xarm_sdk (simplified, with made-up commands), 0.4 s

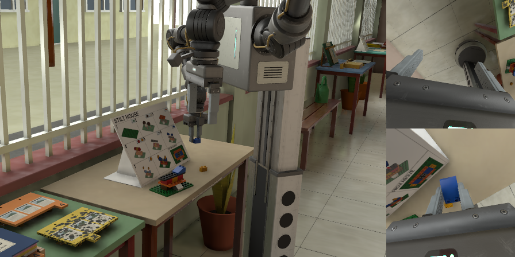R 41 -430 113, 0 0 -100, -98 -22 0, 30. L 427 468 466, 0 0 -100, 0 -100 0, 110. Base. Camera 893 1481 725, -39 -88 -26, -92 39 4
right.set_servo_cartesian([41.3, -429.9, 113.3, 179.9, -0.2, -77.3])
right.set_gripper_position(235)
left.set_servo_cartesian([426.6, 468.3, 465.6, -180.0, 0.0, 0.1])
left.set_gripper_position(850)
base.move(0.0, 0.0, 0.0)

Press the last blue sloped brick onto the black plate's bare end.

right.set_servo_cartesian([91.8, -355.7, 117.3, 179.6, 0.1, -94.3])
right.set_gripper_position(0)
left.set_servo_cartesian([426.7, 468.2, 465.7, -180.0, 0.0, 0.1])
